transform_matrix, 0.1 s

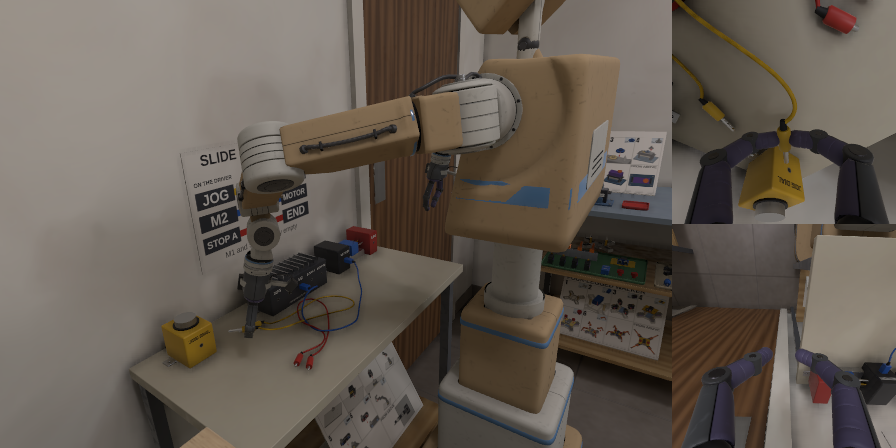R 359 -310 162, 20 0 -98, 0 100 0, 26, tips 0 -21 146, 0 21 146. L 438 415 54, 17 18 -97, -73 69 1, 8, tips 0 13 129, 0 -11 130. Base. Camera -211 879 550, 60 -73 -32, -78 -62 -6
right matrix: -0.979 -0.002 0.202 0.359 -0.002 1.000 -0.002 -0.310 -0.202 -0.002 -0.979 0.162; gripper: 0.026; thumb: 0.000 -0.021 0.146; index: 0.000 0.021 0.146
left matrix: -0.667 -0.726 0.165 0.438 -0.703 0.688 0.182 0.415 -0.246 0.005 -0.969 0.054; gripper: 0.008; thumb: 0.000 0.013 0.129; index: 0.000 -0.011 0.130
base: 0.000 0.000 0.000

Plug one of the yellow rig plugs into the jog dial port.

right matrix: -0.979 -0.001 0.202 0.359 -0.002 1.000 -0.003 -0.310 -0.202 -0.003 -0.979 0.162
left matrix: -0.825 -0.527 0.202 0.430 -0.513 0.850 0.123 0.439 -0.236 -0.002 -0.972 0.053; gripper: 0.000; thumb: 0.000 0.000 0.121; index: 0.000 0.008 0.117
